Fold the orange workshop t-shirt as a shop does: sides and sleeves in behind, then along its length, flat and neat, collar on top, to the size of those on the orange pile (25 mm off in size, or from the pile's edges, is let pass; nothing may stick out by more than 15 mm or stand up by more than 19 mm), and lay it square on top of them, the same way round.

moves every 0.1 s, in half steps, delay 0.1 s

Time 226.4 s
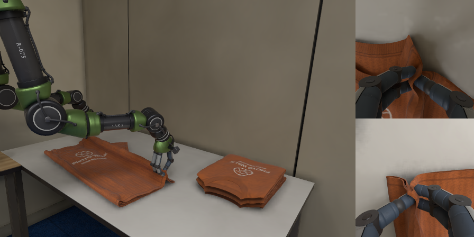C514 R489616483498600498433497426000t500493642i512507644m488508644e408548424 L374617588498600498568503573000t500506642i512493644m488493644e321550502

R476462472496500504500 L476462472496500504500
R477462471496500504500 L473464473
R475464470496500504500 L474464471496500504500
R475466470496500504500 L472466471496500504500
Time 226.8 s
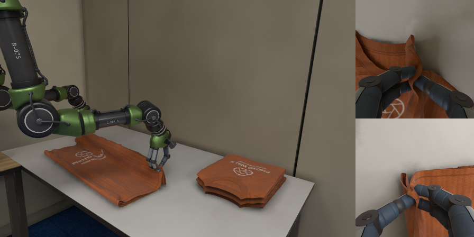C514 R485610479495600495433493426000t500493642i512507644m488508644e404549421 L370610584496600496568506573000t500506642i512493644m488493644e319550498

R473464469496500504500 L474464471496500504500
R473466469496500504500 L472466471496500504500
R473464469496500504500 L472464471496500504500
R475466470496500504500 L472464471496500504500
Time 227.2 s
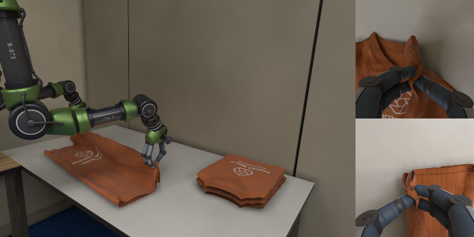C514 R481604474493600493433490426000t500493642i512507644m488508644e400550419 L366605579493600493568510573000t500506642i512493644m488493644e317550494

R475464470496500504500 L472464471494500504500
R474464471496500504500 L473464473
R474464471 L473464473496500504500
R474464471496500504500 L474464471496500504500
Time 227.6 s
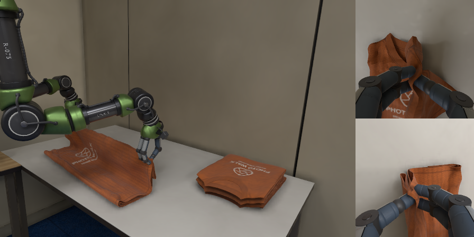C514 R476599469491599491433487427000t500493642i512507644m488508644e397550417 L361599574491599491567513573000t500506642i512493644m488493644e315550491

R475462470 L474462471496500504500
R475462470494500504500 L474462471496500504500
R475464470494500504500 L473464473496500504500
R476462472496500504500 L473464473496500504500
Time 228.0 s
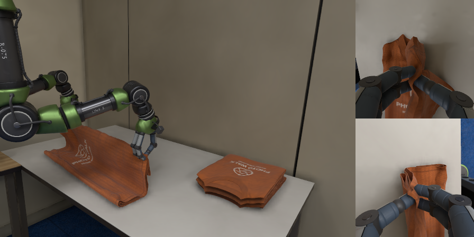C514 R472593464489599488433484427000t500493642i512507644m488508644e394550415 L357593570489599489567516573000t500506642i512493644m488493644e314550488

R476462472496500504500 L473464473496500504500
R474462471496500504500 L474462471496500504500
R474464471496500504500 L472462471494500504500
R475464470496500504500 L472462471
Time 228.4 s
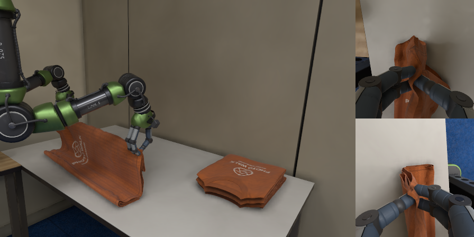C514 R468587460487598486434481428000t500493642i512508644m488509644e392550414 L353587565486598486567519572000t500506642i512493644m488493644e312550485

R475464470496500504500 L474464471496500504500
R475464470496500504500 L474464471496500504500
R474464471496500504500 L474464471496500504500
R476464472496500504500 L473464473496498504500
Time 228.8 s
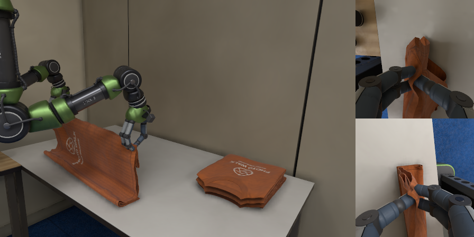C514 R464581455484597484434477428000t500493642i512508644m488509644e390550413 L349581560484597484566522572000t500506642i512493644m488493644e312549483

R478466473496500504500 L475466474496500504500
R480470477 L478470478496500504500
R481474480496500503500 L481474480496500503500
R484478483 L484480483
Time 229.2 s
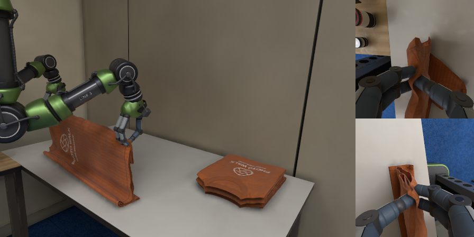C514 R460575451482597482435475429000t500493642i512508644m488509644e388550412 L345575556482597482565526571000t500506642i512493644m488493644e311549481

R487482485496500503500 L487484487497500501500
R490488488 L491488491
R495492493 L492490494
R496494496 L496494496499500502500
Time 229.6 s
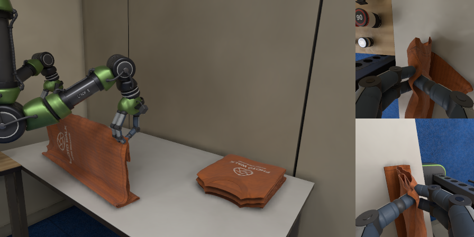C514 R458573449481596480435473429000t500493642i512508644m488509644e388550412 L343573554482596480565527571000t500506642i512493644m488493644e311549480

hold
R499498497
hold
hold
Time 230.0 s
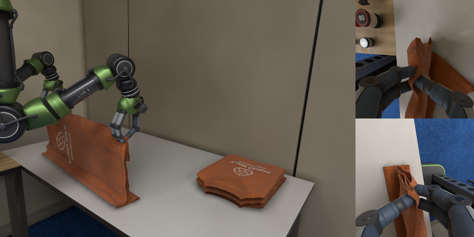C514 R458572448481596480435472429000t500493642i512508644m488509644e388550412 L343572554481596480565527571000t500506642i512493644m488493644e311549480

hold
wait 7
R500500500 L500500500
R502500501 L501500503
R504502504 L504502506
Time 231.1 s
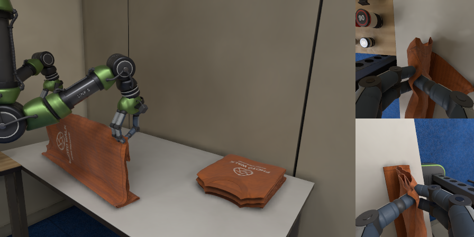C514 R458572448481596480435472429000t500493642i512508644m488509644e388550412 L343572554481596480565527571000t500506642i512493644m488493644e311549480

R507504508 L506506510
R512508512 L512508512
R514512516 L514510516
R517514520 L517514520
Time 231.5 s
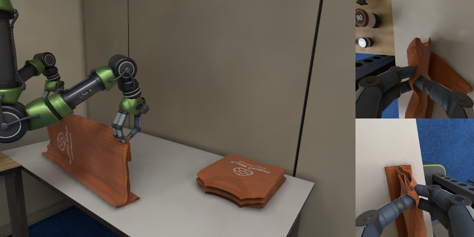C514 R460573450481596480435472429000t500493642i512508644m488509644e389550412 L344573556481596480565528571000t500506642i512493644m488493644e312549482

R517518520 L519518520
R519520520 L519520520
R519522520 L517522520
R517522520 L515522519
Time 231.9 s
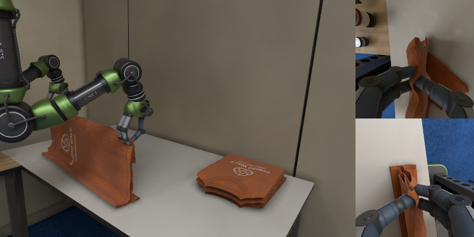C514 R463576453481596480435472429000t500493642i512508644m488509644e392550414 L347576559481596480565528571000t500506642i512493644m488493644e313550485

R515524519 L515524519500500500500
R516524517500498500500 L515526519
R516526517 L515526519499500502500
R516528517497500501500 L516526517
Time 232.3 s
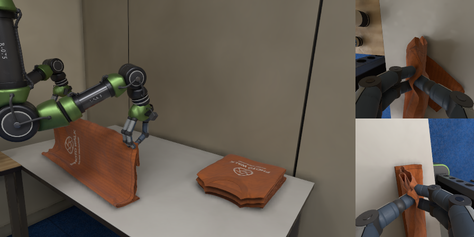C514 R466580457481596480435472429000t500493642i512508644m488509644e394550415 L350580562481596480565528571000t500506642i512493644m488493644e314550488

R514528516 L516528517
R514528516 L514528516498500499500
R514526516499500502500 L514528516497500501500
R514526516 L514528516
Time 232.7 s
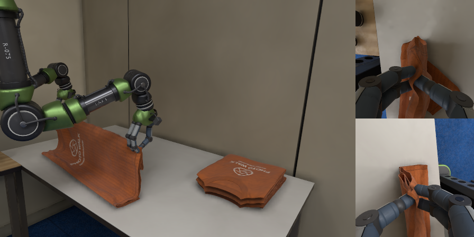C514 R469585460480596478436471429000t500493642i512508644m488509644e397550417 L353585565480596479565529570000t500506642i512493644m488493644e315550491

R514526516 L514526516
R514528516 L513526518
R516528517497500501500 L513526518500500500500
R514528516 L514528516499500502500
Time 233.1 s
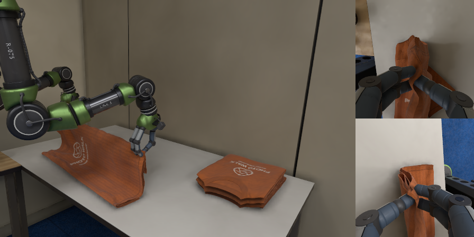C514 R471590463479595478436470429000t500493642i512508644m488509644e400550418 L356590568479595478565530570000t500506642i512493644m488493644e317550494

R516526517 L514526516
R516526517 L516526517
R514526516500500500500 L514526516499500502500
R514526516 L513528518
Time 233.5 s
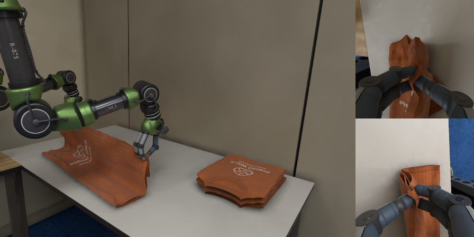C514 R474595466479595477436468430000t500493642i512508644m488509644e403550421 L359595571478595477564531570000t500506642i512493644m488493644e318550497

R514526516499500502500 L513526518
R516526517 L514526516498500499500
R514528516 L516526517
R514528516 L516528517497500501500
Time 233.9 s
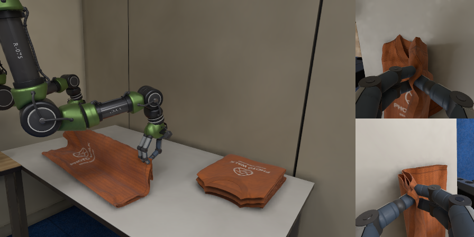C514 R477599469478595476437467430000t500493642i512508644m488509644e406549423 L361599574478595477564532570000t500506642i512493644m488493644e320550500

R514526516500500500500 L514528516
R514526516499500502500 L513526515
R513522513 L513522515
R512520512 L510520512
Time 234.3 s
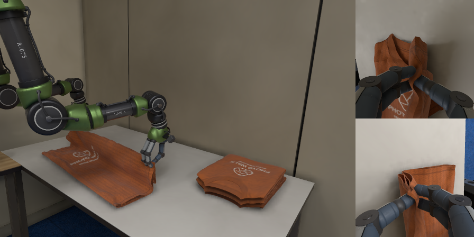C514 R479604472477594476437467430000t500493642i512508644m488509644e409548425 L364604577477594475564534569000t500506642i512493644m488493644e322550504

R509516509498500499500 L508516511
R506510505 L505510507500500500500
R504506502 L504506504
R502504501
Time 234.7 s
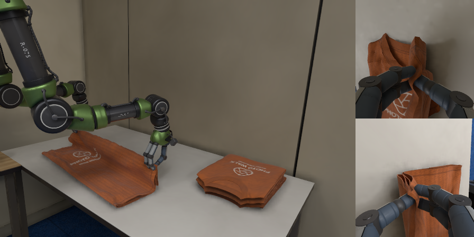C514 R481607474477594475437466430000t500493642i512508644m488509644e411547427 L366607579477594475564534569000t500506642i512493644m488493644e324550506

hold
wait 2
L497500501
R502500501 L499500502
R503500504 L502500505
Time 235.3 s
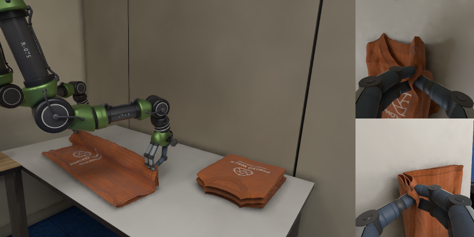C514 R481608474477594475437466430000t500493642i512508644m488509644e412547427 L366608580477594475564534569000t500506642i512493644m488493644e324550506

R505502507 L505502507
R509504509 L511504510
R512506512 L512506512
R514508516 L514508516
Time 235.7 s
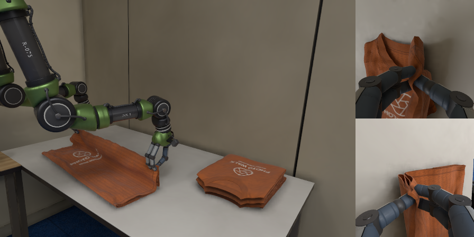C514 R483609475477594475437466430000t500493642i512508644m488509644e413547428 L367609581477594475564534569000t500506642i512493644m488493644e325549508

R516510517 L514510516
R516512517 L516514517
R516514517 L514514516
R513516515 L514516516
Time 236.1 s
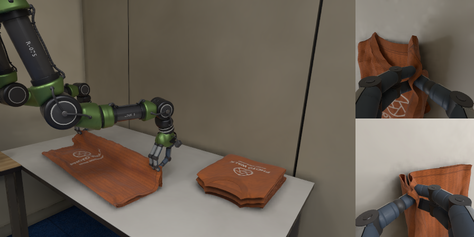C514 R485611479477594474437466430000t500493642i512508644m488509644e416546431 L370611584477594475564534569000t500506642i512493644m488493644e327549511

R513518513503500499500 L513518515
R512518512 L513518515
R512520512 L512520512503500499500
R512520512 L512520512
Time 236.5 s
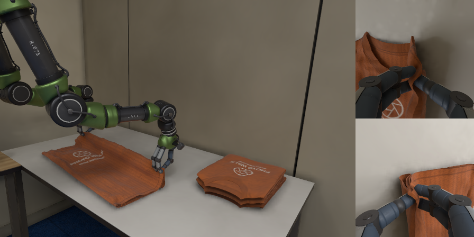C514 R488614481477594475437466430000t500493642i512508644m488509644e419544433 L372614587477594475564534569000t500506642i512493644m488493644e329548514

R512520512501500498500 L512520512
R512520512504500497500 L512520512
R510522512 L510520512502500496500
R512520512504500497500 L510520512
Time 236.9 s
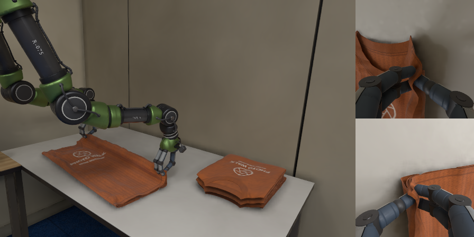C514 R490618484478594476437467430000t500493642i512508644m488509644e421543435 L375618589477594476564533569000t500506642i512493644m488493644e331547517

R510520512504500497500 L510520512504500496500
R509520513504500497500 L512522512
R509522513504500496500 L513522511504500496500
R509520513505500494500 L511520510504500496500
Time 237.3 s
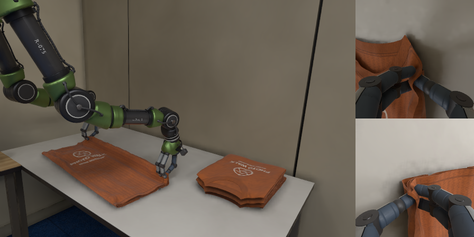C514 R492621486479595478436469429000t500493642i512508644m488509644e424542437 L377621591479595478565530570000t500506642i512493644m488493644e332546519

R508518511505500494500 L511516510507500495500
R507514508505500494500 L507512508507500495500
R505510507505500494500 L506510505507500495500
R504508504504500496500 L504508504
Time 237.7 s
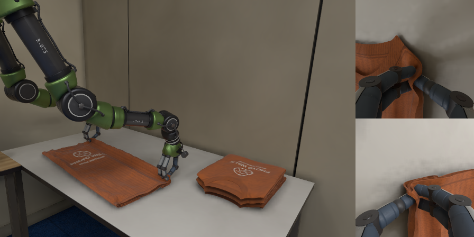C514 R493625488482596480435473429000t500493642i512508644m488509644e425541438 L379624593482596481566526571000t500506642i512493644m488493644e333546520

R501504503504500497500
L502502501
R500500500 L500500500501500498500
hold
